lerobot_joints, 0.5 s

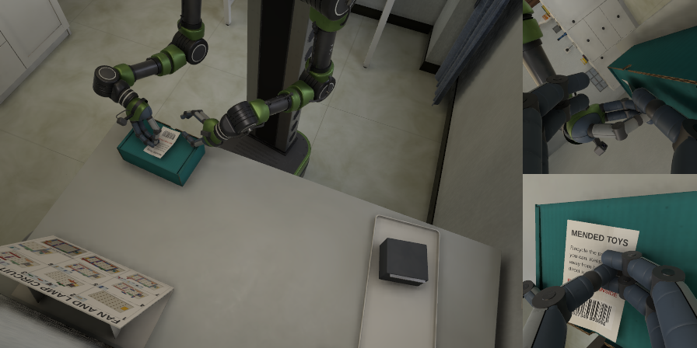R joints 11 4 104 75 -105 83, 510 -116 872, 23 54 -81, 28 -84 -47, 0, tips 0 -1 143, 12 1 144, -12 -4 142. L joints -16 -12 123 25 -73 -96, 411 -52 900, 3 -94 -34, 65 27 -71, 41, tips 0 31 146, 12 -28 147, -12 -27 147. Torso joints 577. Base. Camera 929 520 1904, -43 -23 -87, -53 85 4
{"right_j1.pos": 10.5, "right_j2.pos": 4.4, "right_j3.pos": 104.0, "right_j4.pos": 75.2, "right_j5.pos": -105.3, "right_j6.pos": 83.4, "right_grip.pos": 0, "right_thumb_x.pos": 0.0, "right_thumb_y.pos": -1.5, "right_thumb_z.pos": 142.8, "right_index_x.pos": 11.5, "right_index_y.pos": 1.1, "right_index_z.pos": 144.4, "right_middle_x.pos": -11.5, "right_middle_y.pos": -4.4, "right_middle_z.pos": 142.2, "left_j1.pos": -16.5, "left_j2.pos": -12.5, "left_j3.pos": 122.6, "left_j4.pos": 24.6, "left_j5.pos": -73.1, "left_j6.pos": -96.1, "left_grip.pos": 33, "left_thumb_x.pos": 0.0, "left_thumb_y.pos": 30.6, "left_thumb_z.pos": 146.1, "left_index_x.pos": 11.5, "left_index_y.pos": -27.6, "left_index_z.pos": 146.7, "left_middle_x.pos": -11.5, "left_middle_y.pos": -27.4, "left_middle_z.pos": 147.1, "t1.pos": 576.8, "forward.pos": 0.0, "left.pos": 0.0, "turn_left.pos": 0.0}

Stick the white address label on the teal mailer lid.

{"right_j1.pos": 10.5, "right_j2.pos": 4.4, "right_j3.pos": 103.6, "right_j4.pos": 74.9, "right_j5.pos": -105.3, "right_j6.pos": 83.0, "right_grip.pos": 0, "right_thumb_x.pos": 0.0, "right_thumb_y.pos": 18.7, "right_thumb_z.pos": 130.1, "right_index_x.pos": 11.5, "right_index_y.pos": -13.1, "right_index_z.pos": 136.5, "right_middle_x.pos": -11.5, "right_middle_y.pos": -15.0, "right_middle_z.pos": 136.5, "left_j1.pos": 5.5, "left_j2.pos": -15.4, "left_j3.pos": 131.4, "left_j4.pos": 35.7, "left_j5.pos": -88.5, "left_j6.pos": -110.8, "left_grip.pos": 40, "left_thumb_x.pos": 0.0, "left_thumb_y.pos": 34.1, "left_thumb_z.pos": 145.4, "left_index_x.pos": 11.5, "left_index_y.pos": -33.2, "left_index_z.pos": 146.6, "left_middle_x.pos": -11.5, "left_middle_y.pos": -32.5, "left_middle_z.pos": 146.9, "t1.pos": 576.5, "forward.pos": -0.1, "left.pos": 0.0, "turn_left.pos": 0.0}
